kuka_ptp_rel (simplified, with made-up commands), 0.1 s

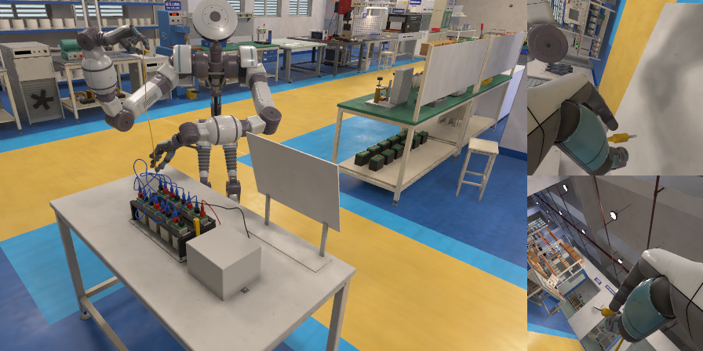R joints 67 39 20 109 116 -84 -36, 566 -329 698, 45 73 -52, -7 61 79, 0, tips 21 44 153, 25 71 155, 9 55 79. L joints 85 9 -79 83 103 -52 -102, 628 -323 159, 31 -55 -78, 83 55 -5, 17, tips 22 -32 153, 23 -84 155, 9 -55 92. Torso joints 494. Base. Camera 2305 -80 920, -88 15 -44, 16 99 3

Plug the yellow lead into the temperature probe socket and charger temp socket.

L: GRIP(13.1)
